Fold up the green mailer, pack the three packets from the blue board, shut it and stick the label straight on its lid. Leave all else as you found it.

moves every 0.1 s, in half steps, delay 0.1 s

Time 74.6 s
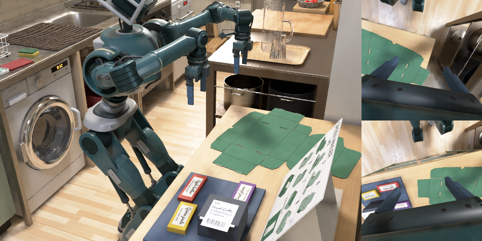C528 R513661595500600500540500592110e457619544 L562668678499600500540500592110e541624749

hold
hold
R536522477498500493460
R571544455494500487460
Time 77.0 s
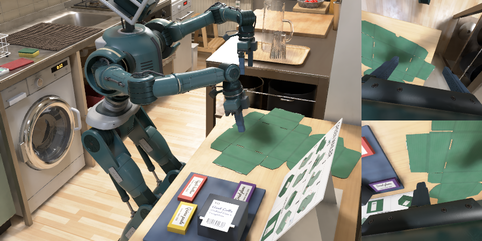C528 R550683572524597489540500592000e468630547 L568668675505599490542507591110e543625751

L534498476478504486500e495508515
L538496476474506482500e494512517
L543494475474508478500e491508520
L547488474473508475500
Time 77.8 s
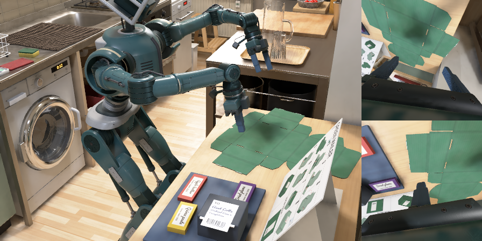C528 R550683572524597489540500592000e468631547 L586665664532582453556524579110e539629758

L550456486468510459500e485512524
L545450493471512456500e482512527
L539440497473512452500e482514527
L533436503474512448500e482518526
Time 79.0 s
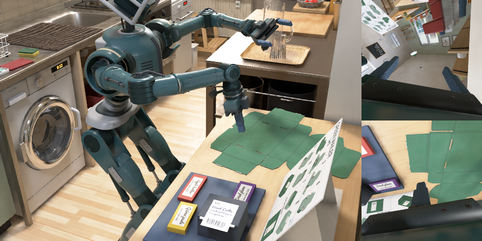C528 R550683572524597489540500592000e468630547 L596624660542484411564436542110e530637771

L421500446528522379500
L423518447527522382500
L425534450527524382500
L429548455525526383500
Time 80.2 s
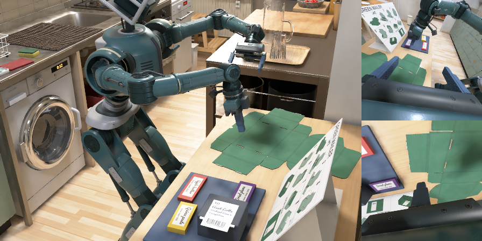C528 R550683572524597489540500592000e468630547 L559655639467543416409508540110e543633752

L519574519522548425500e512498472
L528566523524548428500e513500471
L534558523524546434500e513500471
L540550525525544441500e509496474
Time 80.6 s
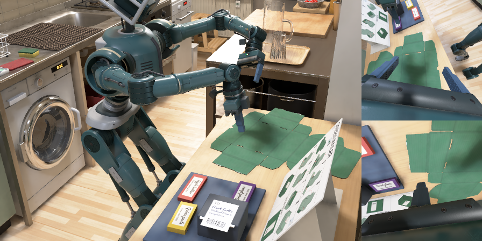C528 R550683572524597489540500592000e468630547 L563671643474573437446543572110e546632746

L542542526525542447500e507494475
L544532526526540452500e506494479
L543522524524536456500e507500479
L541516521524532462500e507500479
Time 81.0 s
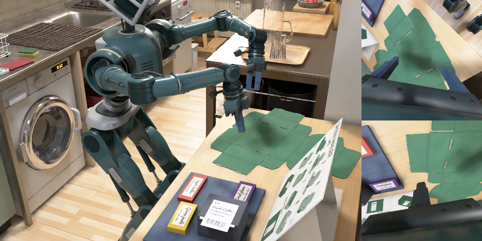C528 R550683572524597489540500592000e468631547 L572681649491591460492540591110e548631740

L541514521525530466500e505496480
L538508518522526469500e504496482
L533504516520522473500e503498486
L529500515519520477500e503498486
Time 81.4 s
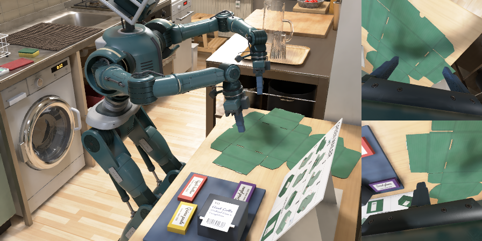C528 R550683572524597489540500592000e468630547 L581684653509597476522521595110e549631736

L526498511517516483500e502498488
R500500500 L522498510514512486500e501496490
L514498507510510489500e501502496
L509498503507508492500
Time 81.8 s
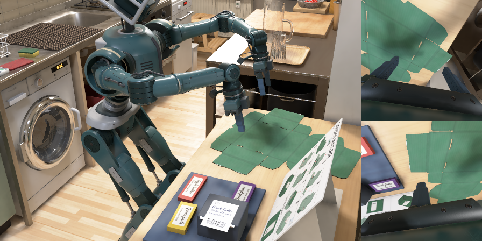C528 R550683572524597489540500592000e468631547 L586684656520597487537505593110e550631734

L506500502
hold
hold
hold
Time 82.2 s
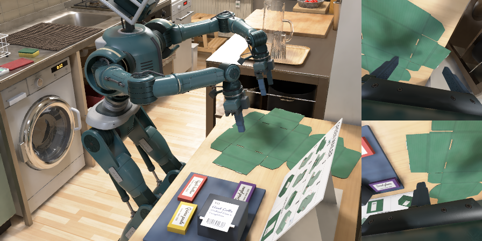C528 R550683572524597489540500592000e468630547 L588683657523597490540500592110e550631733

R515522495496506492500 L523514495498504495460
R529544491492510487500 L546528491495508490460
R533552491491512484500 L555536488493508489460
R532550488490512481500 L555534488492508487460
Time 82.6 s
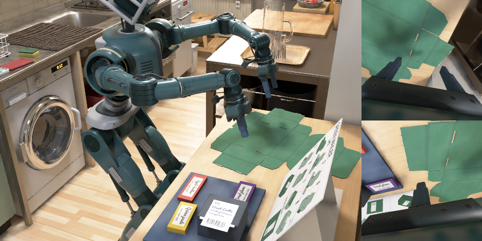C528 R554689571529594484545501589000e469632547 L594687655527595486543500590091e550633733

R530550487490512481500 L553534489492508487460
R532552488491512484500 L553534489494508487460
R532550488491512484500 L555534490493508489460
R530550487492512482500 L555532490491510488460
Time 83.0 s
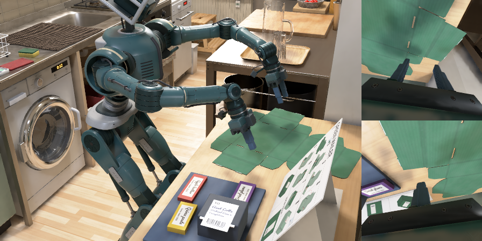C528 R562700568539588474553501585000e473638548 L606695653535591480549500587055e551638731

R525548490493510485500 L553532489492508487460
R519546494493506489500 L553532489492508487460
R512542496496504494500 L553532489494508487467
R505538498 L553532489494508487500
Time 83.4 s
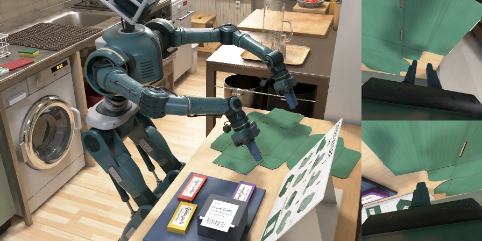C528 R567711566546583467559500581000e476644551 L618703651541587472555501584019e552644727

R501534498 L546534489493508489500
R497534501 L537536492494506492500
R499520502 L524538494496504494500
R500508500 L512538496
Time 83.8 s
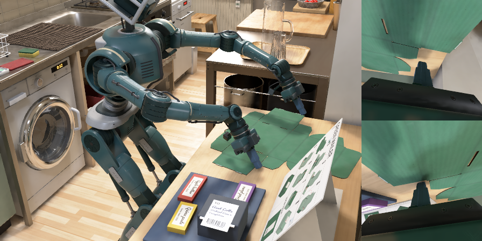C528 R567718566546582466559500581000e478648552 L627711649546582467559500581000e552650722

R500508500500500500500 L505538498
L502536501
L502522501
hold
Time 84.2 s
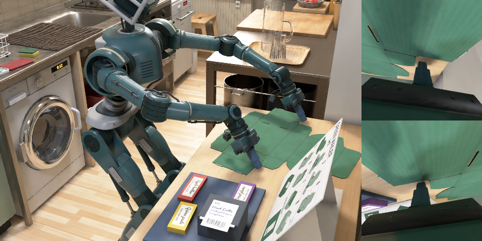C528 R567718566546582466559500581000e477648552 L628717649546582466559500580000e552655720

hold
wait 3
L503502499
hold
hold
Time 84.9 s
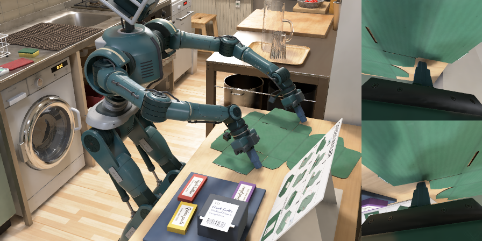C528 R567718566546582466559500581000e477648552 L628718649546582466559500581000e552655719

hold
R496506511 L490500503
R491502520 L481500506
R490502522 L485500505
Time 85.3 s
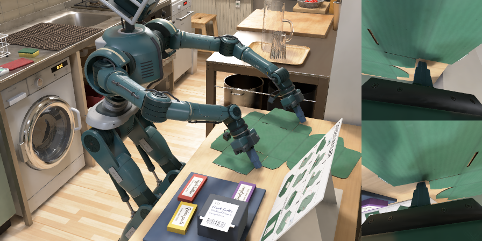C528 R566717567547581465560500580000e478648552 L627719649546582466559500580000e552655720

hold
L500500500
L500500500
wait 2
B498500500
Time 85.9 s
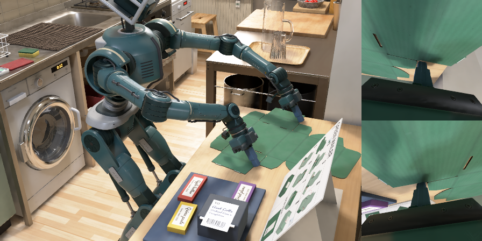C528 R565718569546582466559500581000e478648552 L625718650546582466559500581000e551654723

B496500500
B494500500
B493500500
B491500500
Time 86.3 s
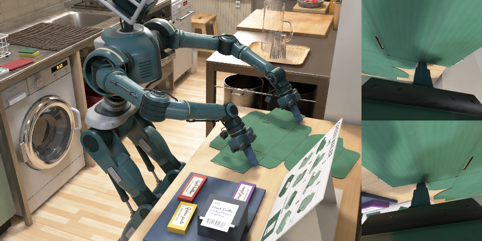C528 R564718570546582466559500581000e476648553 L624718651546582466559500581000e550654723

B490500500
B490500500
B491500500
B491500500
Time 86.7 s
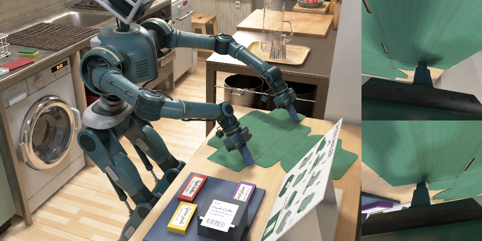C528 R560718571547582466559500581000e472648554 L620718652546582466559500581000e546654725

B491500500
B491500500
B492500500
B493500500
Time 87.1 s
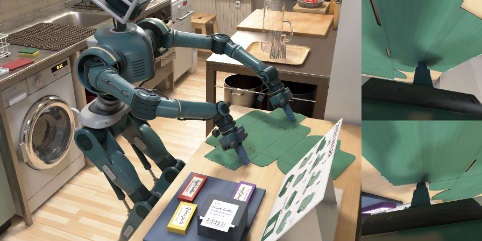C528 R556718573546582466559500581000e469648556 L616718654546582466559500581000e543654726

B495500500
B497500500
hold
hold
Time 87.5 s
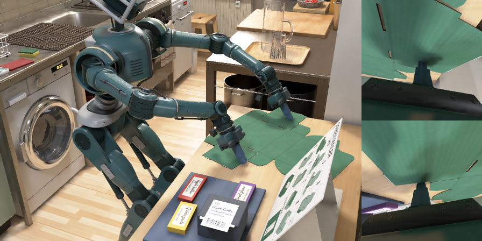C528 R554718574546582466559500581000e467648557 L614718655546582466559500581000e540654727

R498500499 L497500501
R491500501500498500500 L483500505500498500500
R480500501500496500500 L469500510500496500500
R470500500500494500500 L457500514500494500500
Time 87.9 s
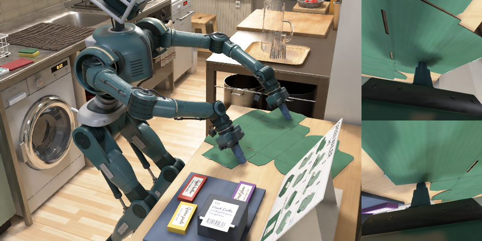C528 R553718574547582467558500581000e466648557 L612718655547582467558500581000e540654729

R467502499500494500500 L448502515500492500500
R464502500500492500500 L441502517500492500500
R461502501500492500500 L438502518500492500500
R459502502499492502500 L436502520500492500500
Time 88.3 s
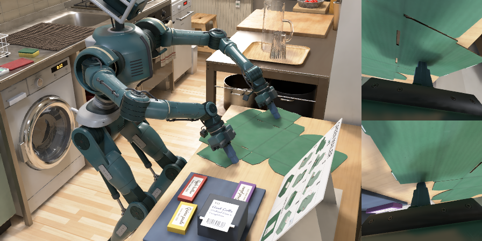C528 R547717574549582469554500584000e460647552 L602718658549582469554500584000e539652738

R459502502501492503500 L434502519501492503500
R459502502501490503500 L432502518501492503500
R461502503500490500500 L434502517500492500500
R463502504500492500500 L439502516500492500500
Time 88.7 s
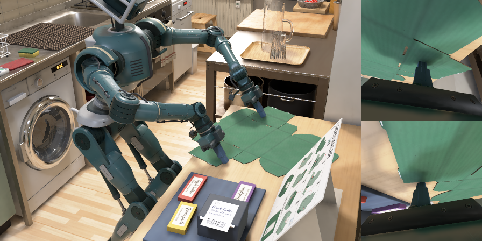C528 R537717575551582473548500588000e453647548 L585718663551582472548500588000e537652746

R467502503499494502500 L445504517501492503500
R471500503499494502500 L451504512502494501500
R476502502502494501500 L461504509500496500500
R487500502 L476504506
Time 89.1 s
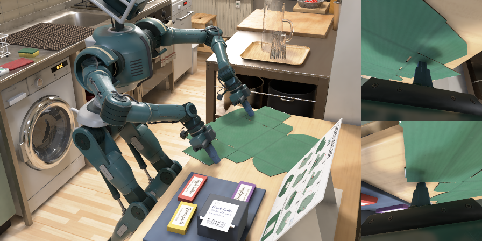C528 R530717575552582475543500590000e446647545 L574718666552581475544499590000e535653751

L492504504501498503500
hold
hold
L520478492500506500500
